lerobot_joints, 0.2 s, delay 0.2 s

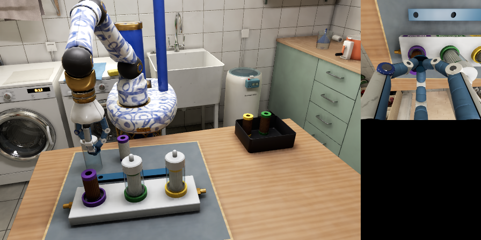R joints 31 35 30 81 -19 68 -58, 575 -101 1065, 1 -1 -100, 51 86 0, 10, tips 0 -14 146, 10 6 144, -12 7 146. Torso joints 583. Base. Camera 1278 70 1507, -88 11 -47, 13 99 -2
{"j1.pos": 30.5, "j2.pos": 34.9, "j3.pos": 30.1, "j4.pos": 81.0, "j5.pos": -18.6, "j6.pos": 68.3, "j7.pos": -57.9, "grip.pos": 7, "thumb_x.pos": 0.0, "thumb_y.pos": -13.6, "thumb_z.pos": 145.9, "index_x.pos": 10.1, "index_y.pos": 5.9, "index_z.pos": 144.5, "middle_x.pos": -11.8, "middle_y.pos": 7.3, "middle_z.pos": 145.6, "t1.pos": 582.6, "forward.pos": 0.0, "left.pos": 0.0, "turn_left.pos": 0.0}

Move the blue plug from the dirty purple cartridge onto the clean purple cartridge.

{"j1.pos": 37.1, "j2.pos": 16.7, "j3.pos": 33.2, "j4.pos": 108.6, "j5.pos": -11.3, "j6.pos": 57.6, "j7.pos": -58.5, "grip.pos": 0, "thumb_x.pos": 0.0, "thumb_y.pos": 0.3, "thumb_z.pos": 138.8, "index_x.pos": -3.8, "index_y.pos": -2.9, "index_z.pos": 135.6, "middle_x.pos": 3.2, "middle_y.pos": -5.7, "middle_z.pos": 135.6, "t1.pos": 582.6, "forward.pos": -0.1, "left.pos": -0.1, "turn_left.pos": 0.0}
